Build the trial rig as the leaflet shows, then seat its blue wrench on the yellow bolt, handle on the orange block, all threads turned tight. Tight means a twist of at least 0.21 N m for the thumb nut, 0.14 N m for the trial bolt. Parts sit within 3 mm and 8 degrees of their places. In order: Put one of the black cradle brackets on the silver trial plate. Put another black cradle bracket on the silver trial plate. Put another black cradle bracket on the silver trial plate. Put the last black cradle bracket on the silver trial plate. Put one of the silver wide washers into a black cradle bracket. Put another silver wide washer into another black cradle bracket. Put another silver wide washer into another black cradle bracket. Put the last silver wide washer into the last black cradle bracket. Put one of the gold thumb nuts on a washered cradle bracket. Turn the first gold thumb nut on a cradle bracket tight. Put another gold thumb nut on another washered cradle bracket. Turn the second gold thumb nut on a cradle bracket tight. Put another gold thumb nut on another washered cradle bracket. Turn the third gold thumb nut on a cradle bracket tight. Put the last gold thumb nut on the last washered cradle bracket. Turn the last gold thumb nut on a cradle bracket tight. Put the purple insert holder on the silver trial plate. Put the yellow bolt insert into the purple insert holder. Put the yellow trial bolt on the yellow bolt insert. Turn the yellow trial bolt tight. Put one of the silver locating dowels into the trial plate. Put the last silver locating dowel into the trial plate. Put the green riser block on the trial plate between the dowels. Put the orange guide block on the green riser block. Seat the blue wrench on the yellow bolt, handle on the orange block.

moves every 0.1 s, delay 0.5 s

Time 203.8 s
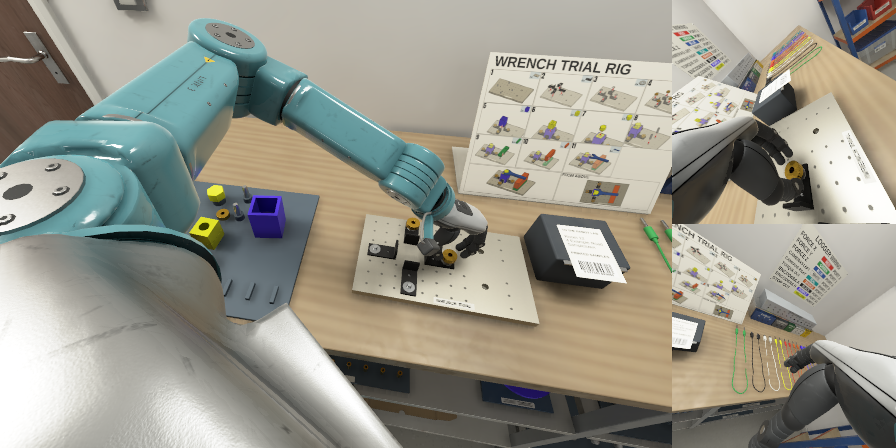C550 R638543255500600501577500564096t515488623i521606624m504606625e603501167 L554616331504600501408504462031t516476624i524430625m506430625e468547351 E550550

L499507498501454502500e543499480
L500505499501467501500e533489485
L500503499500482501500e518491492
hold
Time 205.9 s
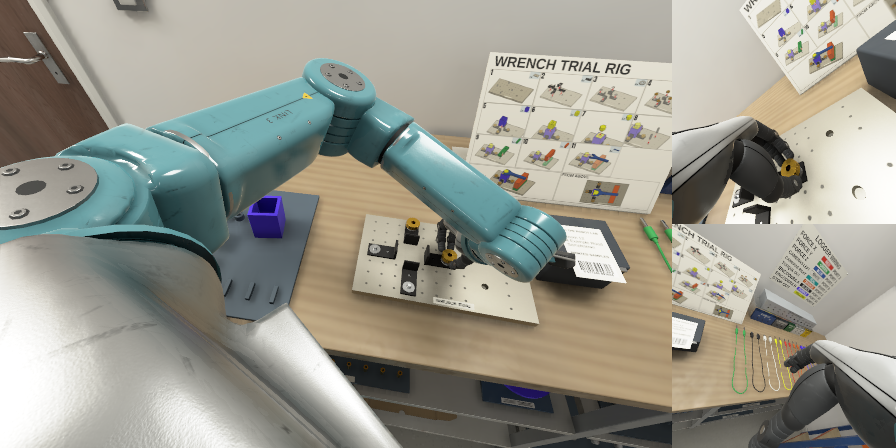C550 R638543255500600501577500564096t515488623i521606624m504606625e603501167 L555619332500600505501505400021t516472624i524435625m506435625e497550342 E550550

L500500501500556499500t501477492i499510497m499510496
L500501501499552500500t501476492
L500501500499547500500t501477492
L501500500499537500500m500511496e513469496
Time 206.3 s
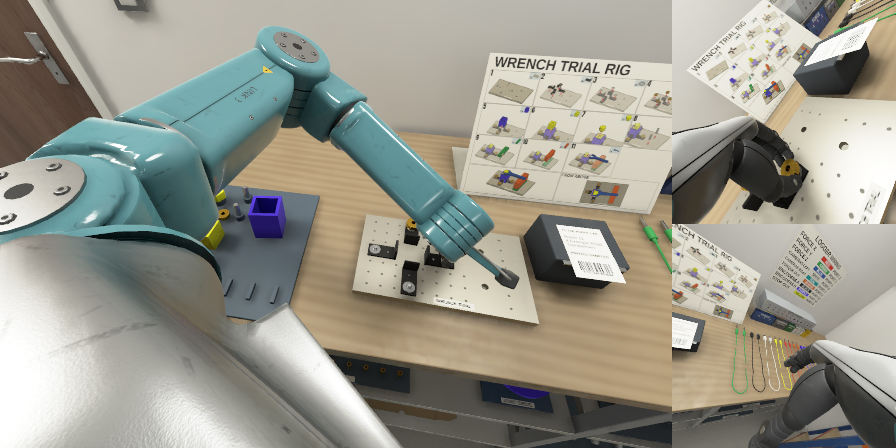C550 R638544255500600501577500564096t515488623i521606624m504606625e603501167 L555619332503600503430504429021t516472624i523436625m506436625e480543350 E550550

L501500499499527500500e527465492
L502500501500517499500e522476493
L502500501500510499500e507497499
L502500500500507500500
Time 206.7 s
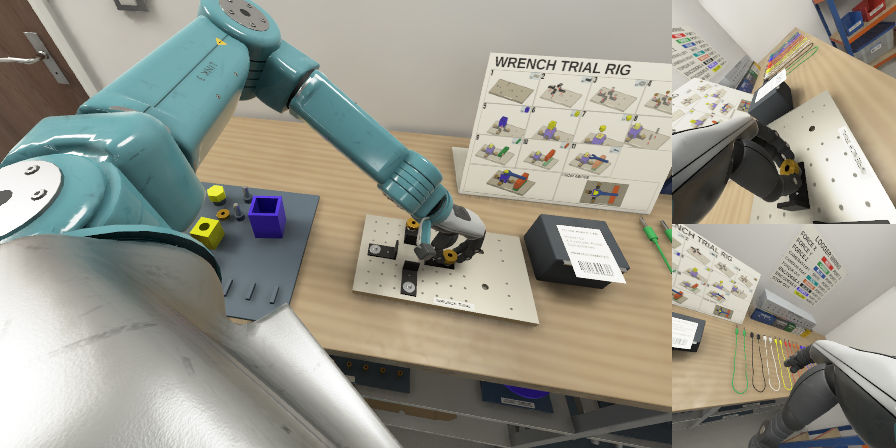C550 R638544255500600501577500564096t515488623i521606624m504606625e603501167 L554619331504600500400504497019t516470624i524437625m505436625e470533351 E550550

L502500500500509500500
L502500500500515501500
L501500501500522500500
L501500501499529500500
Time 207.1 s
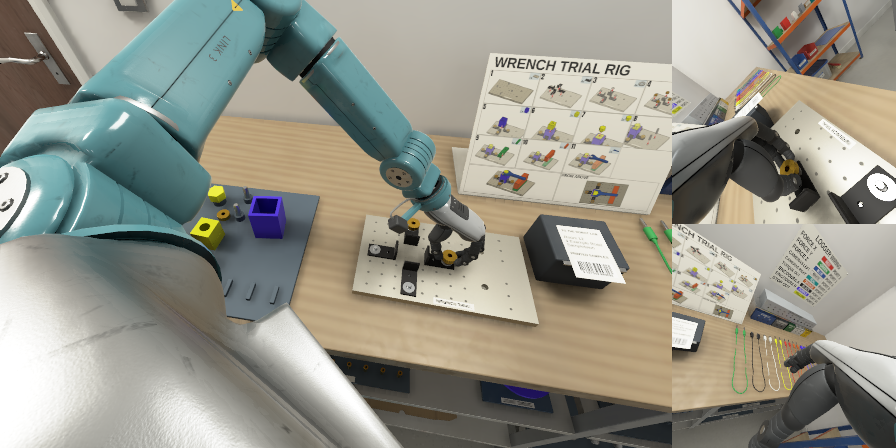C550 R638544255500600501577500564096t515488623i521606624m504606625e603501168 L554619332505600499403505526019t516471624i524437625m505436625e477525350 E550550

L501500500499536500500t499477492m500509496
L502500500499545500500
L502500500499551500500e543517489
L502500499499555500500
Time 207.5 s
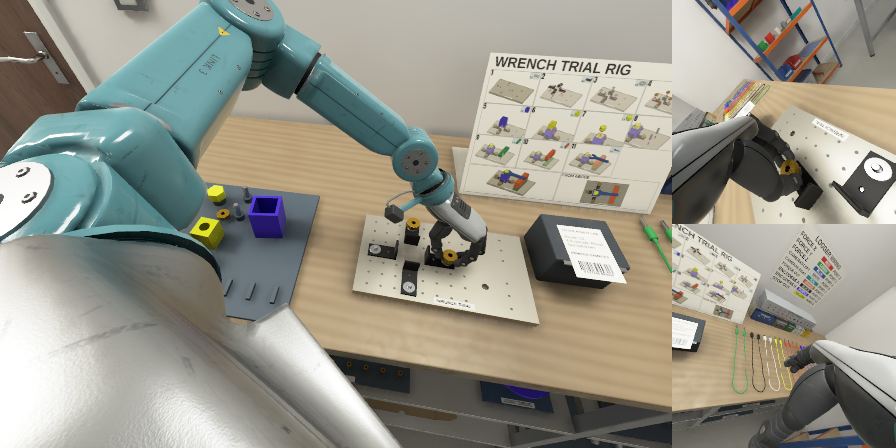C550 R638543255500600501577500564096t515488623i521606624m504606625e603501167 L555619332504600499411504545019t517471624i524437625m506437625e470537352 E550550

L502500499499558500500
L501500498499559501500t498478492e563507470
L501500497500557501500
L501500497500548501500e546499468
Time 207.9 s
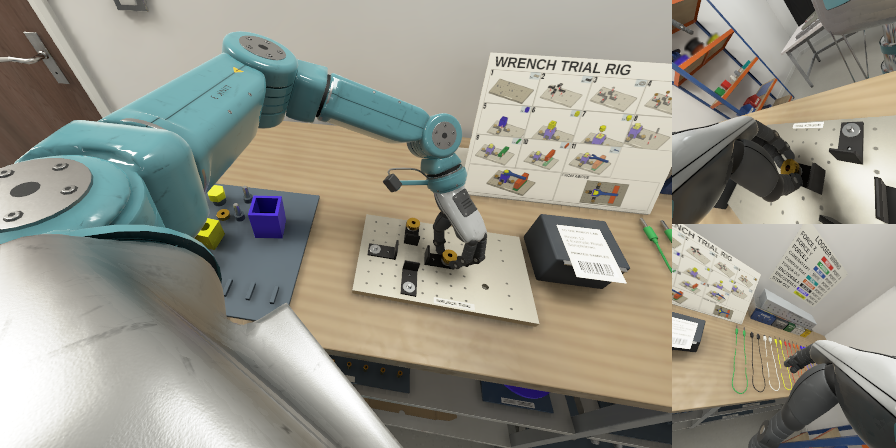C550 R638544255500600501577500564096t515488623i521606624m504606625e603501167 L555619332502600496454504589019t517471624i524437625m505436625e480548349 E550550

L500500497500536501500
L500499498500520501500
L500500498500508501500
hold
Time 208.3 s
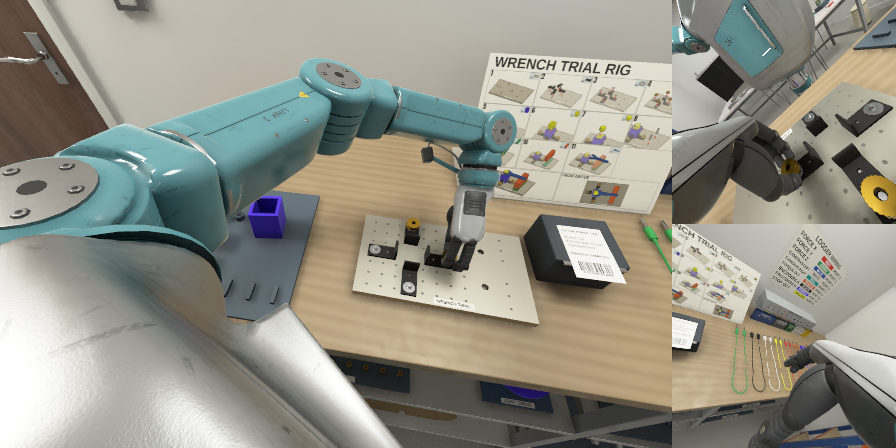C550 R638544255500600500577500564096t515488623i521606624m504606625e603501167 L555619332499600496535505593019t517470624i524436625m505436624e504551338 E550550

L500499497500500501500
hold
hold
L500500498500501501500t498482494i498508497m500508497
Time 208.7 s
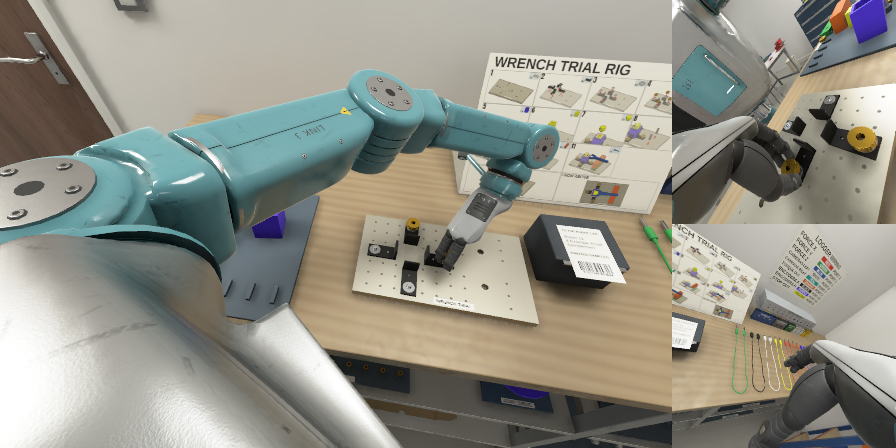C550 R638544255500600501577500564096t515488623i521606624m504606625e603501167 L555619332497600496564505576019t516470624i524436625m505436624e512551332 E550550

L500500498500503501500t499493498i499503499m500503499
L499500498500503501500t500501500i500499500m500499500
L499499498t500501500
L500497498500490500500t499501500i500498500m500498500
L500495499500476500500t499501500i500498500m500497500
L499494500500460500500t499502500i500496500m500496500e467494527
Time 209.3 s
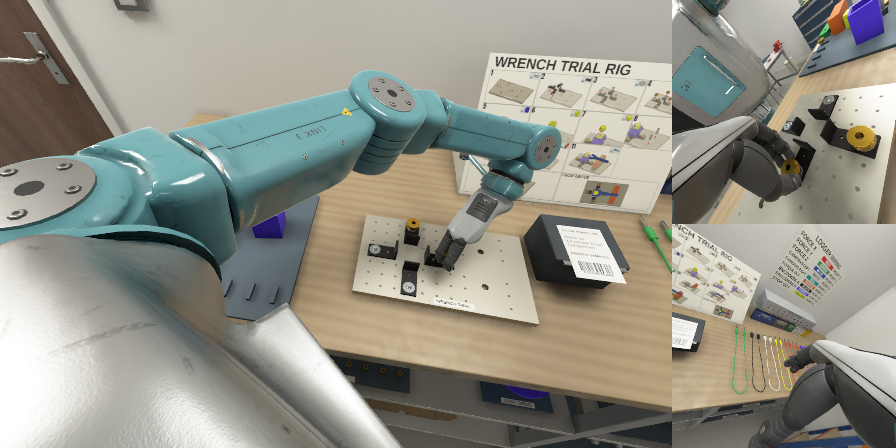C550 R638544255500600501577500564096t515488623i521606624m504606625e603501167 L555619332497600497565504576019t516470624i524436625m505436624e513551331 E550550

L498495501500448500500t500502499i500497500e453492534
L498496501499442500500t501502499m500499500e443492534
L499498500499441500500t500502500m500499500e439492528
L499499500499442500500
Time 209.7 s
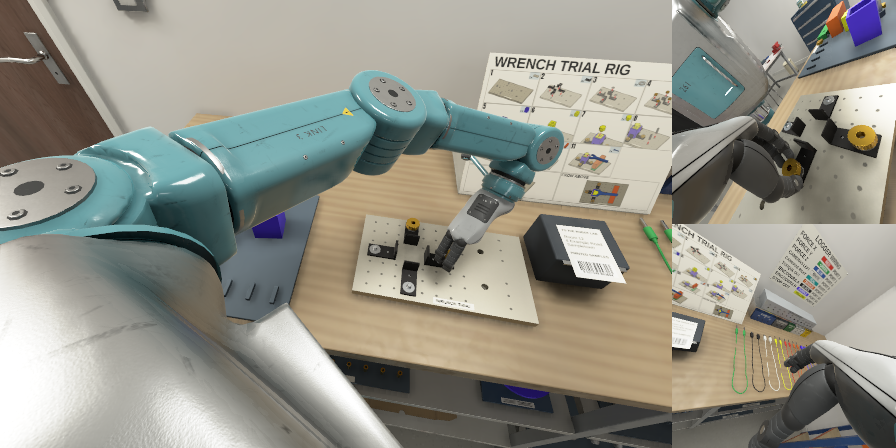C550 R638544255500600501577500564096t515488623i521606624m504606625e603501167 L555618332497600497559504581025t516474624i524434625m505435625e509550334 E550550

L499499500499445499500t499500501m501499501e448487514
L499499499499450499500m501499501
L500500499500457499500i500499500
L500501499500465500500
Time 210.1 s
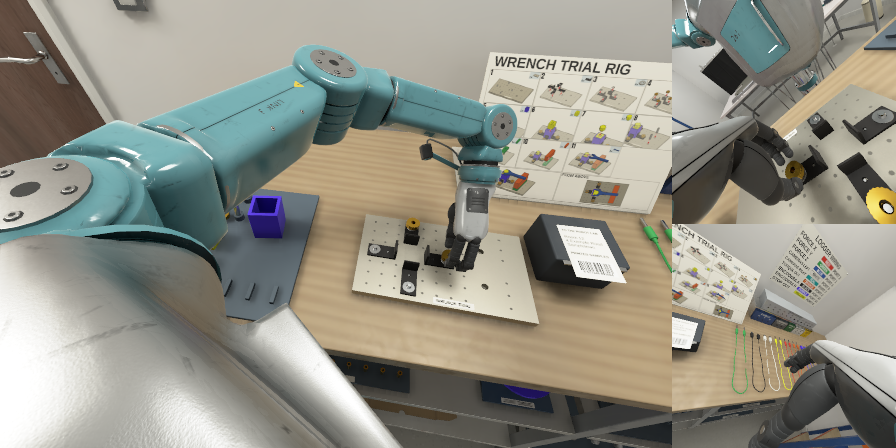C550 R638543255500600501577500564096t515488623i521606624m504606625e603501167 L555617332500600496488504599030t516476623i524431625m505431625e487546347 E550550

L500500500500473500500
L500499499499481499500e501482499
L499499499499486499500e498492500
L499500500500488500500e498495500
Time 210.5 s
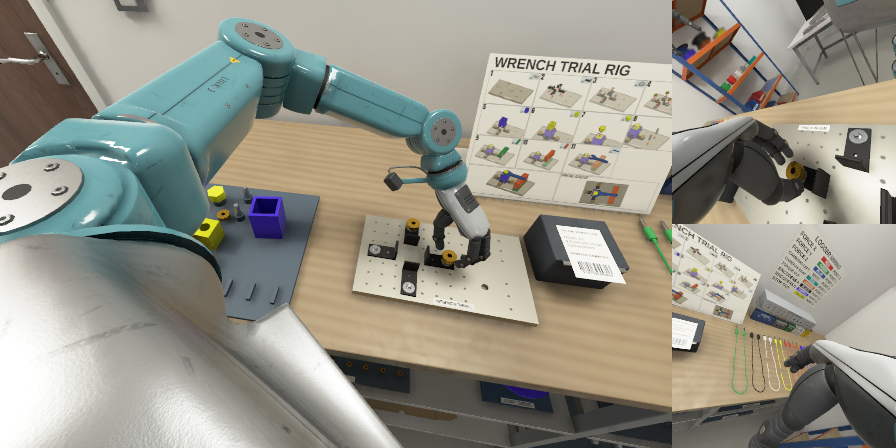C550 R638544255500600501577500564096t515488623i521606624m504606625e604501167 L555617332503600497422504562031t515477624i524431625m506430625e471540352 E550550

L500501500500487501500
L500500499500482501500
L499501500500476500500
L500500502501467500500
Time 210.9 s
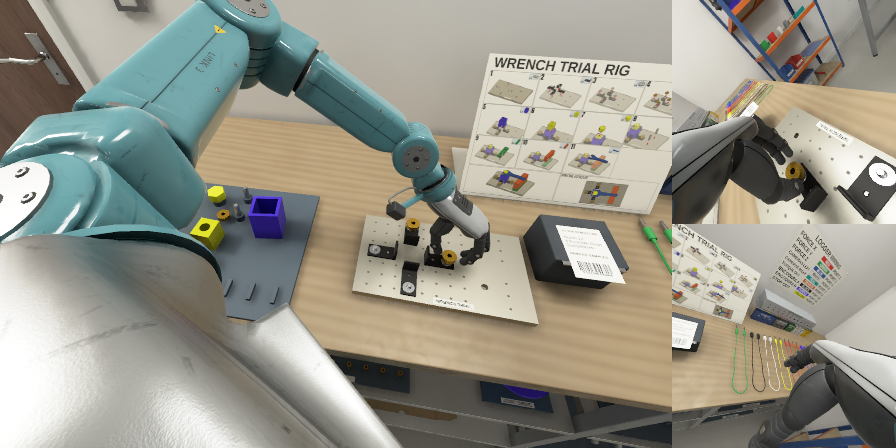C550 R638544255500600501577500564096t515488623i521606624m504606625e603502168 L555617332505600498405505531032t515476624i524430625m506430625e470532352 E550550

L501500502501459500500
L502499501501451499500e516524498
L502499500500446499500
L501499499500443499500e544517491
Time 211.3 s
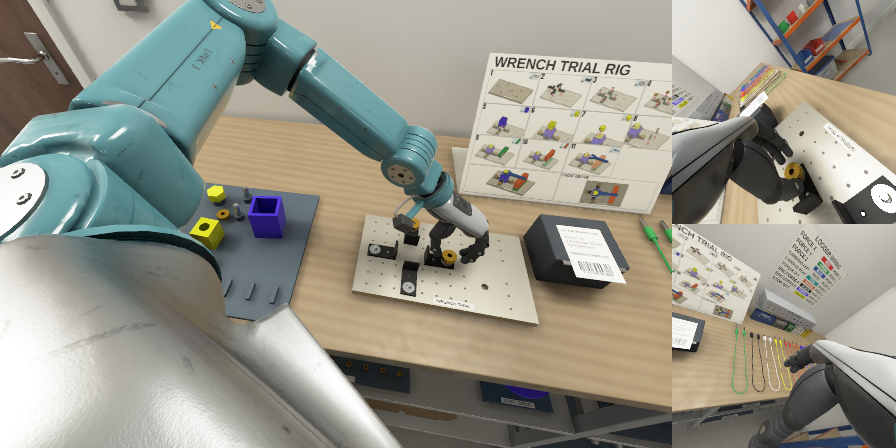C550 R638544255500600501577500564096t515488623i521606624m504606625e603501168 L554617331504600499400504509032t515476624i524430625m506430625e467536352 E550550

L501500499501442500500
L501502499501442501500e554519480
L500506499501443501500
L500507498501452501500e541508479
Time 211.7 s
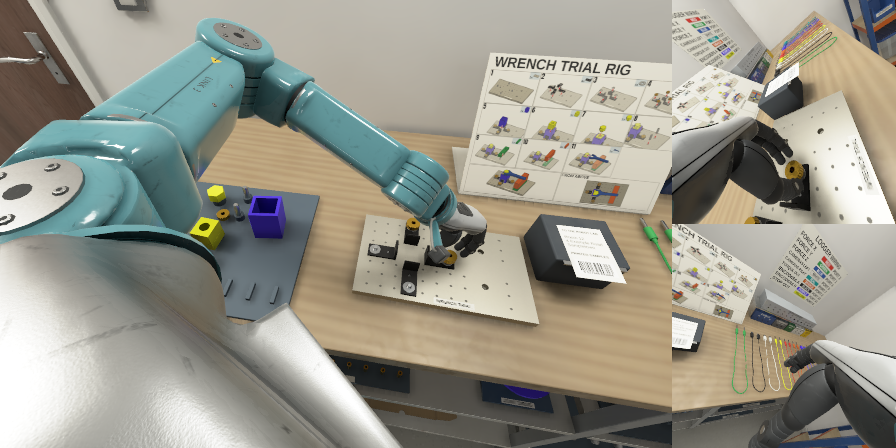C550 R638543255500600501577500564096t515488623i521606624m504606625e603501167 L555616332504600502414504448032t515476624i524430625m506430625e472546351 E550550

L499506498500465501500e533494484
L500503499500481501500e519490491
L500502500500493501500
L500500500
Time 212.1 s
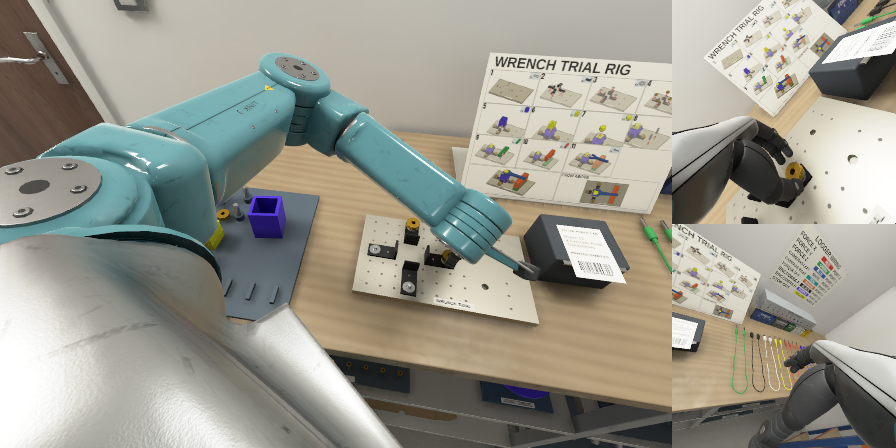C550 R638544255500600501577500564096t515488623i521606624m504606625e603501167 L555617332502600504482504402032t515476624i524430625m506430625e492555344 E550550

hold
Lt500498500i500501500m500503500
L500500500500501500500t500495500i500504500m500505500
L500500500500503500500t500495500m500505500
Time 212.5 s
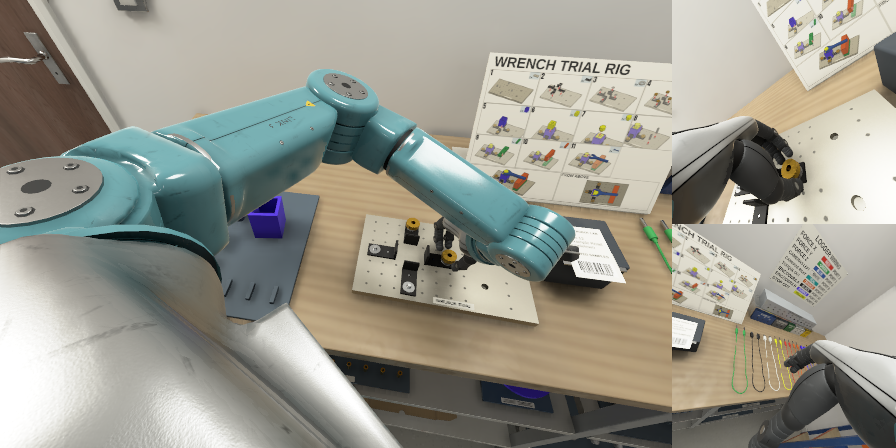C550 R638544255500600501577500564096t515488623i521606624m504606625e603501167 L555619332499600505525505403032t515476624i524430625m506430625e501553339 E550550

L500500500500504500500t500495500i500504500m500506500
L500500500500504500500t499500500i500504500m500501500
L500500500500503500500t500501500i500504501
L500500500500504500500t500496499i499500500m500503499
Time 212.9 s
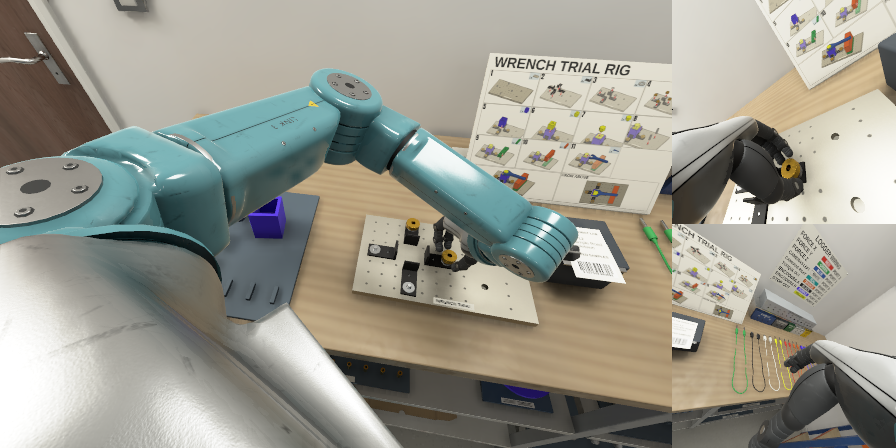C550 R638544255500600501577500564096t515488623i521606624m504606625e603501167 L555619332499600505525505403028t515475624i524431625m506433626e501553339 E550550

L500500499500512500500t501485496i499504498m500508497
L500500499500523500500t501480494i499507497m499511496
L500500501500537500500e476486515
L500500501500550500500i499508498
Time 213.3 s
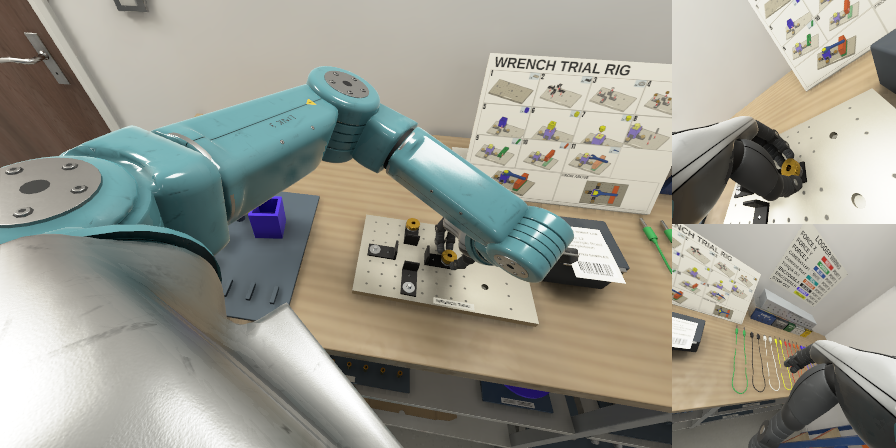C550 R638544255500600501577500564096t515488623i521606624m504606625e603501167 L555619332499600505520505402023t515473625i524435626m506435626e500552340 E550550

L500500501500556500500t501481494m500510496e454481520
L501500501499558500500t501479493i498509497m500511495
L501500501499557500500t502476492i498510497m500512495e452482513
L501500500499556499500t502475491
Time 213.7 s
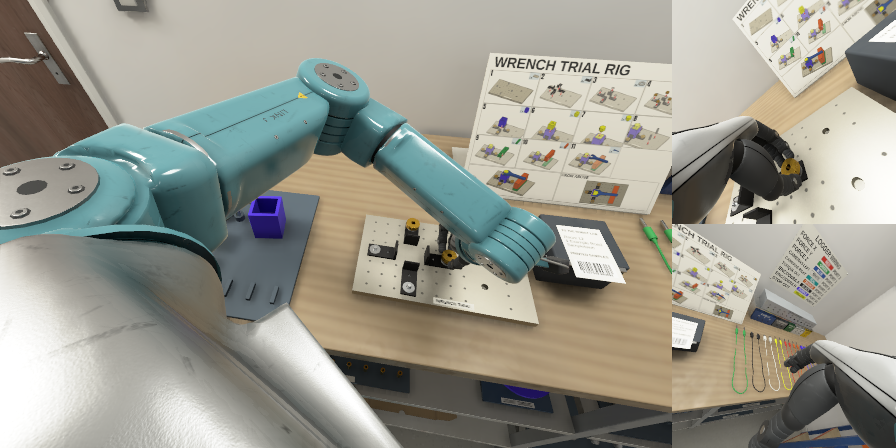C550 R638544255500600501577500564096t515488623i521606624m504606625e603501167 L555619332501600505487505401019t516470624i524436625m506436625e494549344 E550550

L500500500499553500500e479476503
L500501499499549500500t502476491i499509497
L501500499499536499500
L501500498499524499500t501477492
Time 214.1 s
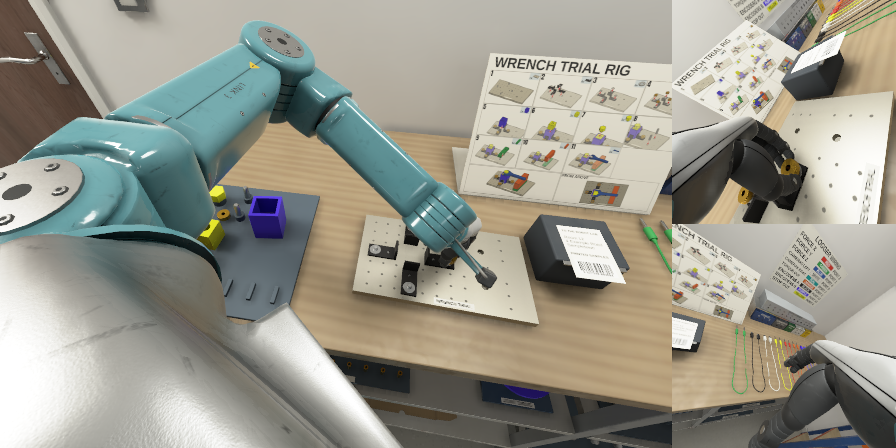C550 R638544255500600501577500564096t515488623i521606624m504606625e604501167 L555619332503600503418504443019t516471624i524436625m506437625e476542351 E550550

L501500498500517500500e521478494
L501500500500511500500e510493498
L501500499500508500500t502478493i498508498
L502500498500508500500
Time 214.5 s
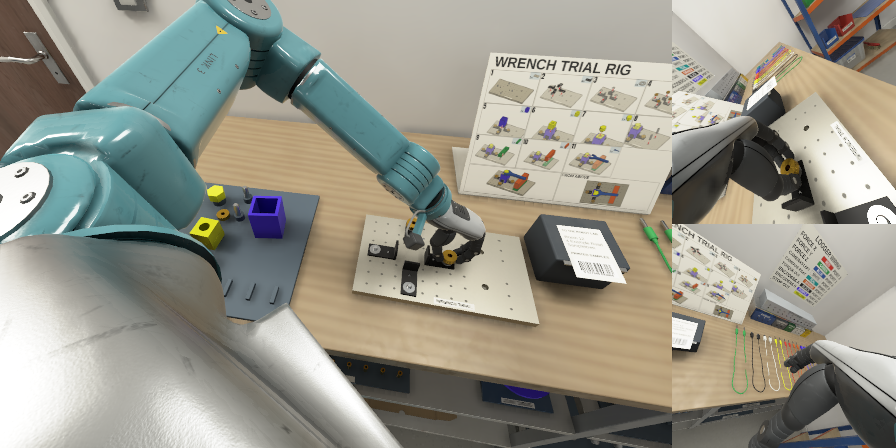C550 R638544255500600501577500564096t515488623i521606624m504606625e603501167 L554619332504600499400504507019t515470624i524436625m506437625e472530351 E550550

L502500498499510500500t502479493m500511496
L501500499499516500500i499507498m500509496
L500500499500523500500t501479493
L500500499500530500500t501480494i499506498m500508497
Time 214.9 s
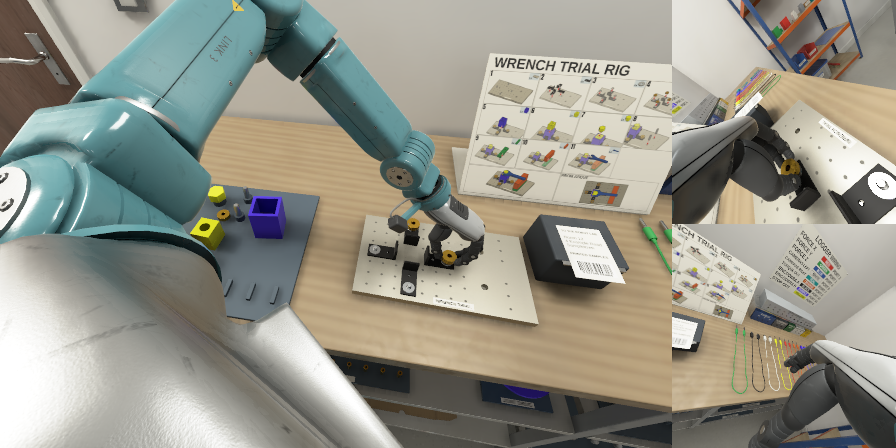C550 R638544255500600501577500564096t515488623i521606624m504606625e604501168 L555620332505600499403505525019t515471624i524436625m506437625e477525349 E550550

L500500499499537500500t500480494
L501500499499545500500
L501500499499552500500i499507498e544517490
L501500498499556500500
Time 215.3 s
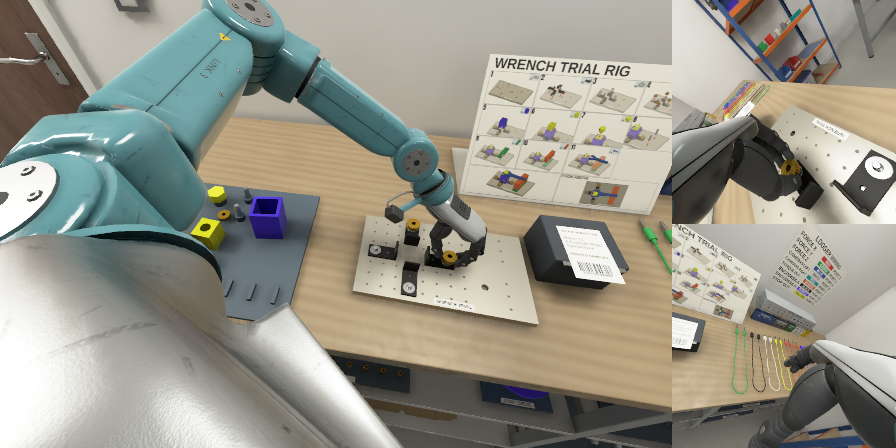C550 R638544255500600501577500564096t515488623i521606624m504606625e604501167 L555620332504600498411504546019t516471624i523437625m506437625e470539352 E550550

L501500498500558500500
L500500498500559500500e562505470
L500501497500557501500
L500500497500547502500e546499468
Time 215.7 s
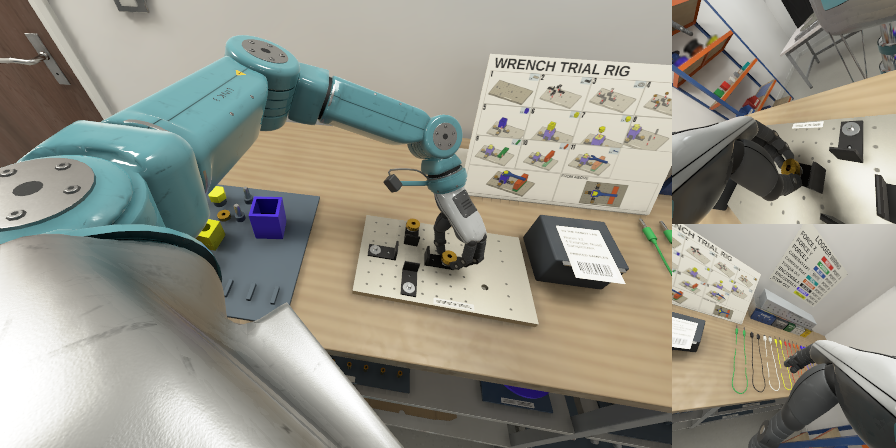C550 R638544255500600501577500564096t515488623i521606624m504606625e604501167 L555619332502600496456505589019t516471624i523436625m506437626e481548349 E550550

L500500498500534501500t499482494
L500500498501519501500
hold
hold
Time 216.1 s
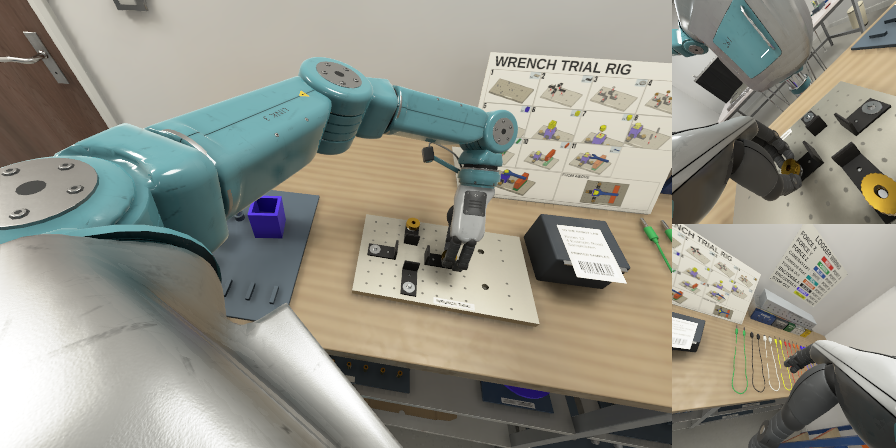C550 R638543255500600501577500564096t515488623i521606624m504606625e603501167 L555619332499600495537505593019t516471624i523436625m506437626e504551338 E550550

L499500498500501501500t499480494
hold
hold
L500500498500501501500t499485495i499506498m500507497
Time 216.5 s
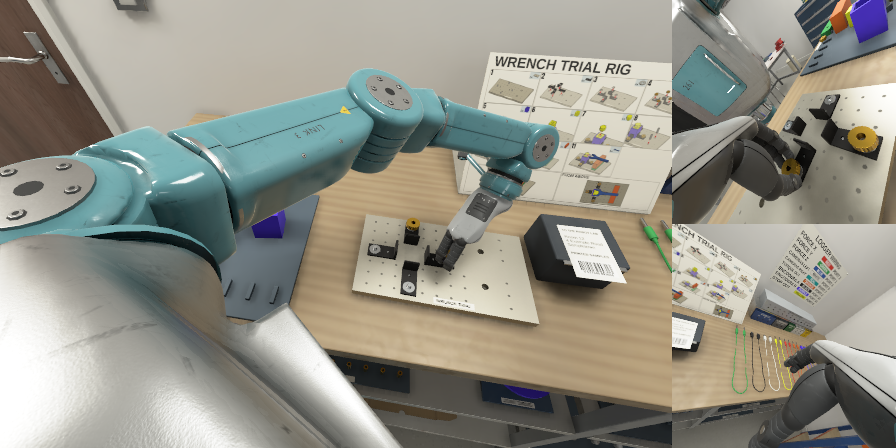C550 R638543255500600501577500564096t515488623i521606624m504606625e603501167 L555619332497600496564505577020t516471624i523436625m506437626e512550332 E550550

L500500498500503501500t500495499i500502499m500502499
L499500498500503501500t500501500i500499500m500499500
L499500498500501501500t500501500i500499500m500499500
L499498499500490501500t499501500i500498500m500498500
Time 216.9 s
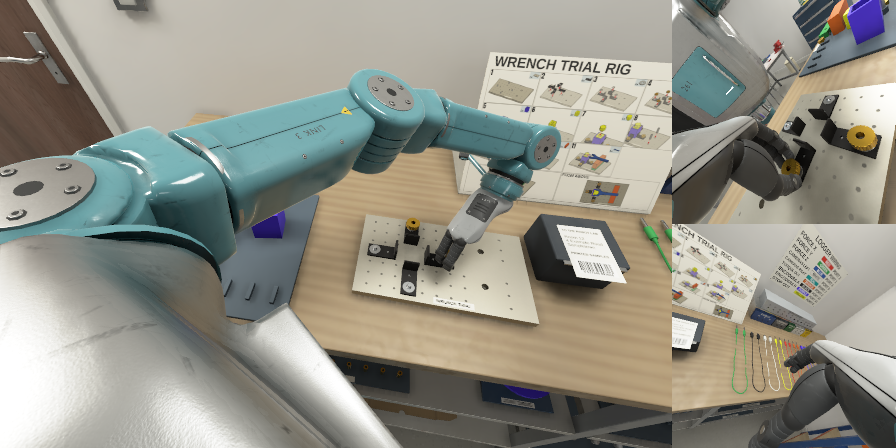C550 R638544255500600501577500564096t515488623i521606624m504606625e603501167 L555619332497600496565505576020t516471624i523436625m506437626e512550332 E550550

L499496499500476500500t499501500i500497500m500497500
L499494500501460500500t499503499i500495500m500494500e466494528
L499494501501448500500t499503499i500497500e453491534
L499496501500443500500e443492532
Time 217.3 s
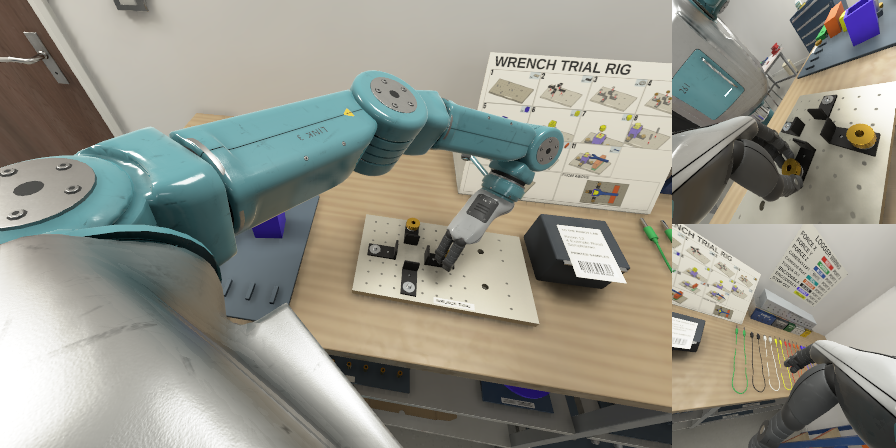C550 R638544255500600501577500564096t515488623i521606624m504606625e603501167 L555619332497600496567505574023t517474625i524435625m506436626e513550331 E550550

L499498500499442500500t500501500e439492527
L499499500499442500500
L499500500499444500500t500499501e447487515
L499500500500450499500t500499500i500499500
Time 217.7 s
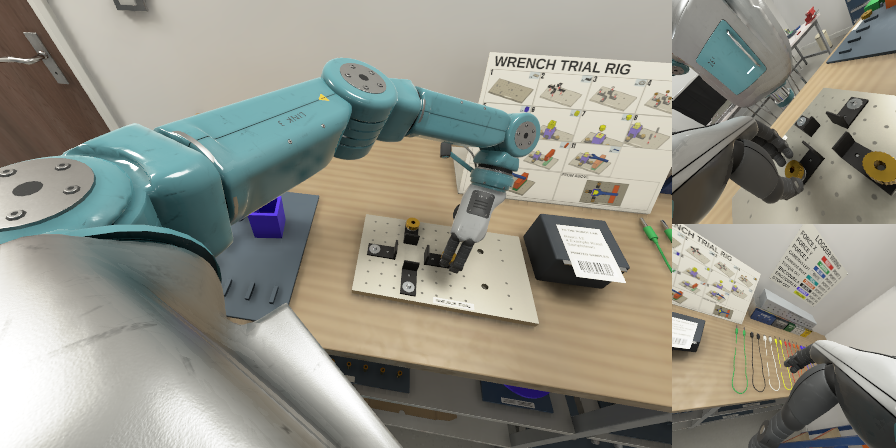C550 R638543255500600501577500564096t515488623i521606624m504606625e603501167 L555617332499600496520504598031t515477624i524430625m506431626e500548341 E550550

L499499500500457499500e474476505
L500500499500465499500
L500500500500472499500e496477500
L500499499499481499500
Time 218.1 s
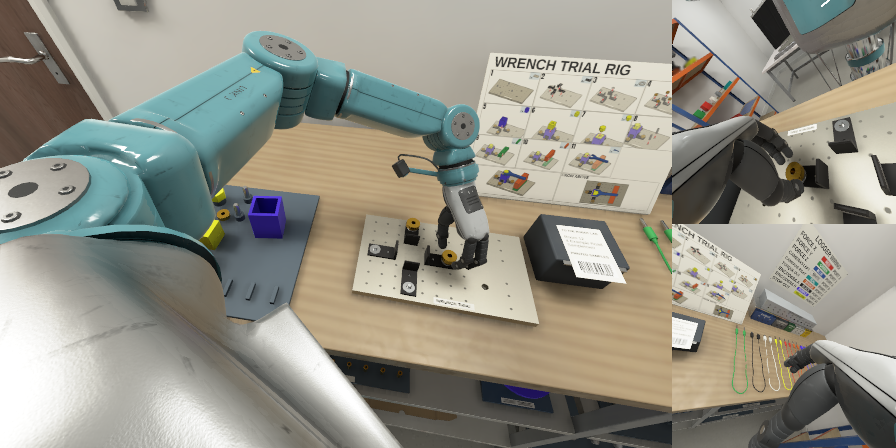C550 R638544255500600501577500564096t515488623i521606624m504606625e603501167 L555617332502600496440504580032t515478624i524430625m506430626e476544350 E550550

L499499499499486500500e500490499
L500500500500488501500e501495499
L500501500500487501500
L500501499500483500500
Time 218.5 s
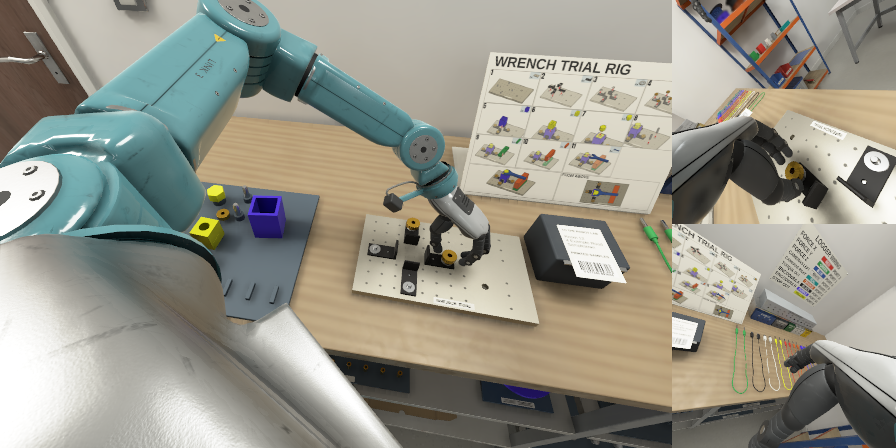C550 R638543255500600501577500564096t515488623i521606624m504606625e603501167 L555616332504600499408504538032t515477624i524430625m506430626e470533352 E550550

L500501500500476500500
L500500501500467500500
L500499502501459499500
L501499501501452499500e515523498
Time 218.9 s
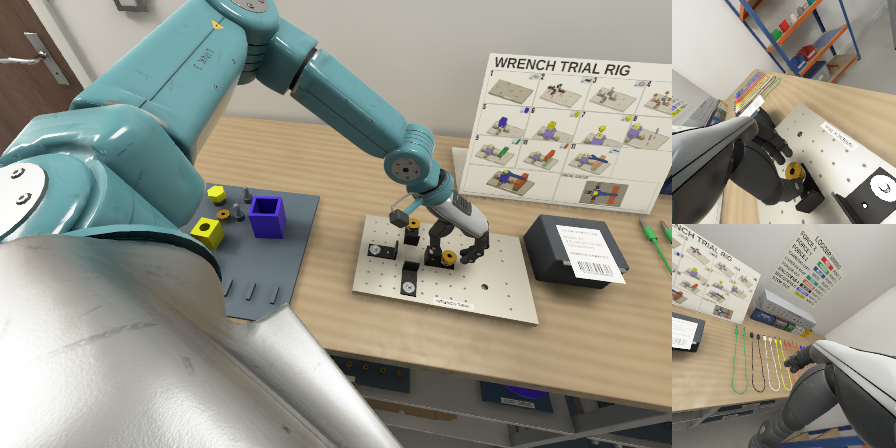C550 R638544255500600501577500564096t515488623i521606624m504606625e603501168 L555617332504600499402504520032t515477624i524430625m506430626e470532352 E550550

L502499500501446499500
L502499500501443499500e546518491
L501500499500442500500
L500503499500442501500e553519480
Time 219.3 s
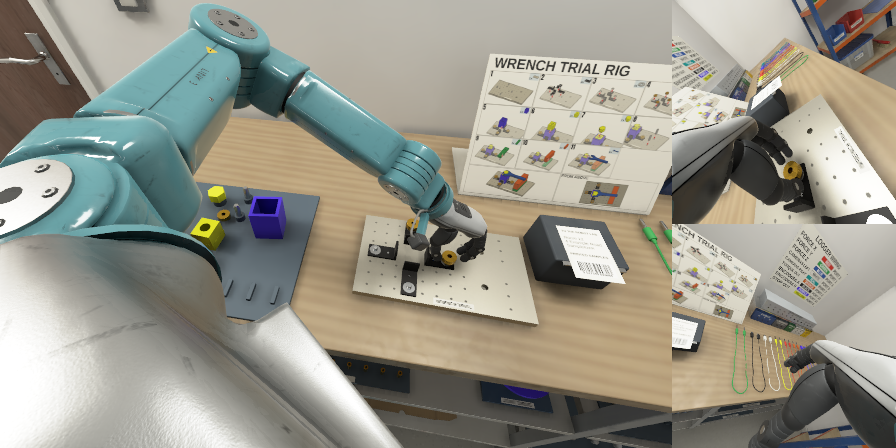C550 R638544255500600501577500564096t515488623i521606624m504606625e604501167 L554618331504600501403504475032t515477624i524429625m506430626e466543352 E550550

L500505498500443501500
L500506498501452501500e542508479
L499507498500465502500e534494484
L500503500500480501500e520491491
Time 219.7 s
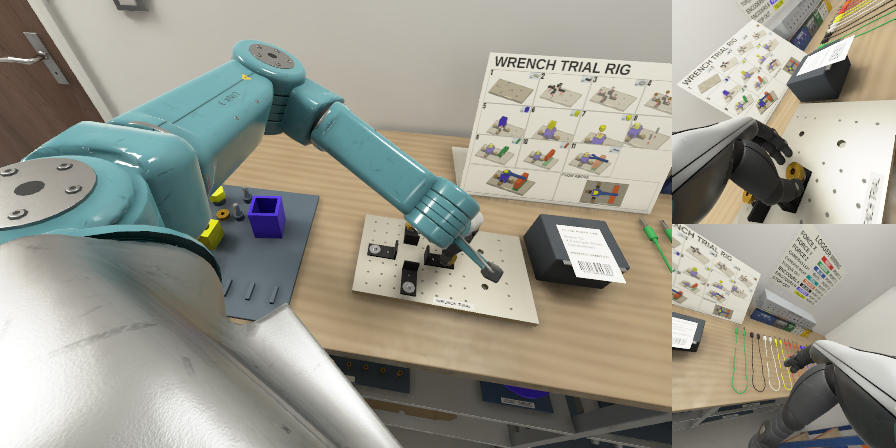C550 R638544255500600501577500564096t515488623i521606624m504606625e603501167 L555616332504600504452505412032t515477624i524429625m506430626e482550348 E550550

L500501500
hold
hold
L500500500500502501500t500499500i500501500m501503499
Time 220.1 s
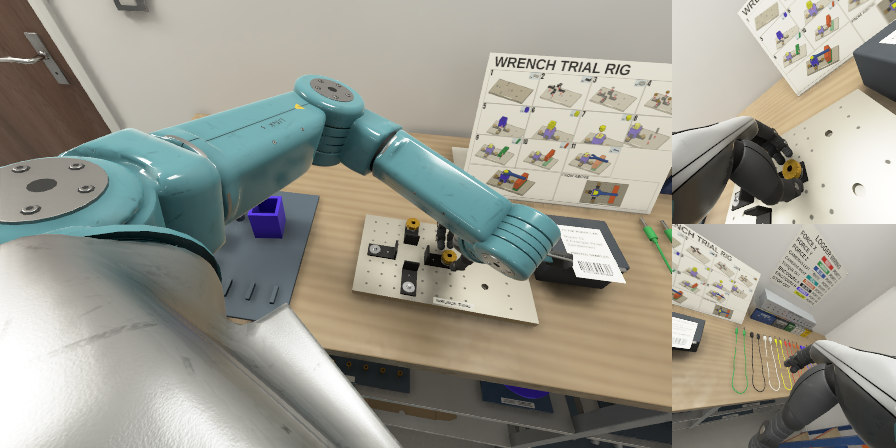C550 R638544255500600501577500564096t515488623i521606624m504606625e603501167 L554619332500600505519505402032t515477624i524429625m506430626e499554340 E550550

L500500500500503500500t500496500i500506500m501506499
L500500500500503500500i500509500m500505500
L500501500500504500500t500496500i500504500m500504500
L501500499500504500500t500497500i500499500m500499500
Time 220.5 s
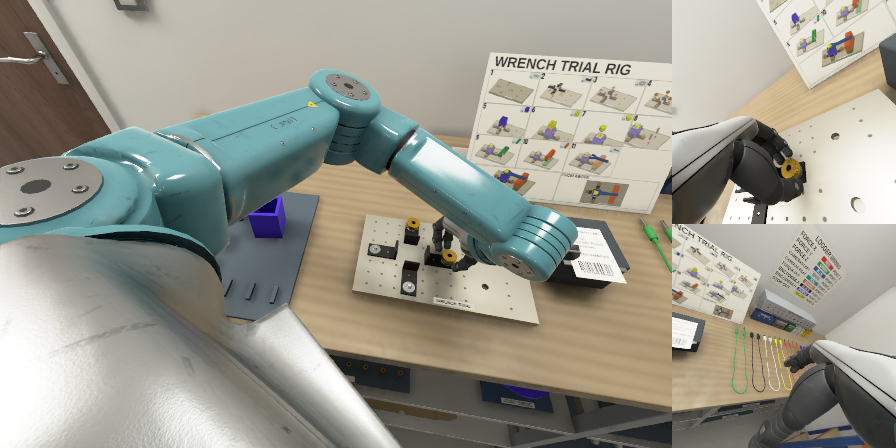C550 R638544255500600501577500564096t515488623i521606624m504606625e603501167 L555619332499600505526505403032t515477624i524429625m506430626e501553339 E550550

L500500499500505500500t500496499i500502499m500502499
L500500500500513500500t501487496i499508498m499507497
L500500500500523500500t501484495i499510497m499510496
L500500501500538500500m500509497e475485515
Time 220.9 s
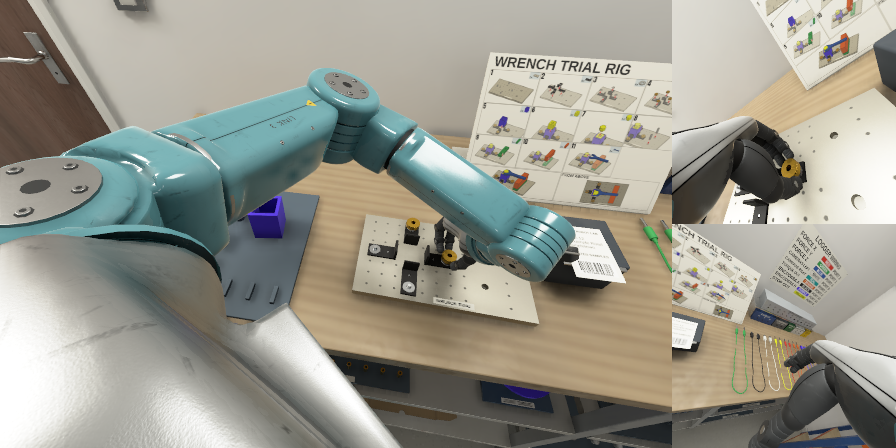C550 R638544255500600501577500564096t515488623i521606624m504606625e603501167 L555619332499600505521505402024t515474624i524435625m506435625e500553340 E550550

L500500501500551500500i499510498
L500500501500556499500t501483495i498509498e454480520
L501500500499557499500t501480494i498510497m500509497
L501500500499557500500t501478492i498511496m499510496e454482512
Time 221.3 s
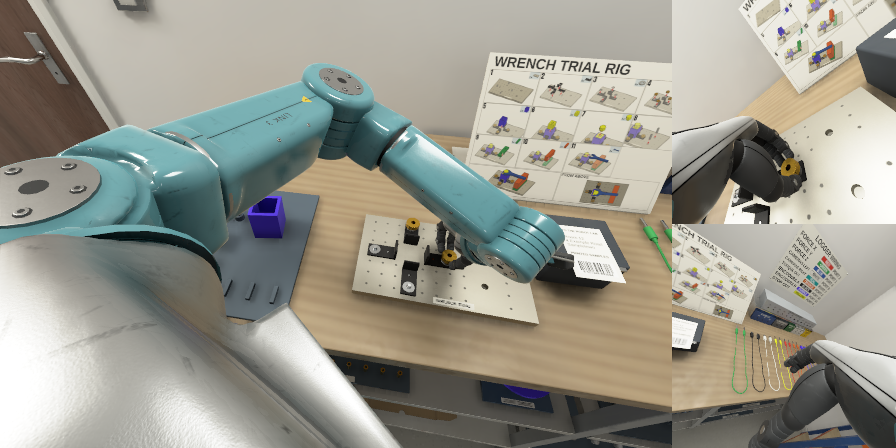C550 R638544255500600501577500564096t515488623i521606624m504606625e603501167 L555619331500600505502505400021t516471624i524435625m506436625e497551342 E550550

L500500500500556500500t501477492
L500501500500552500500m500510496
L500501499499546500500
L501501498499537500500e511470497
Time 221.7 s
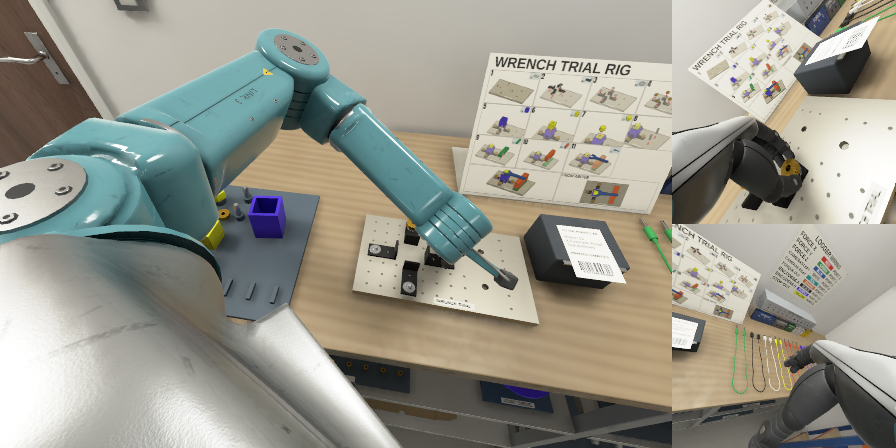C550 R638544255500600501577500564096t515488623i521606624m504606625e603501167 L555619332503600503431505428020t516471624i524437625m506437625e480543350 E550550

L501501497499529500500e527464492
L501500499500518500500e524472493
L501500500500510499500e508494498
L502500498499508500500
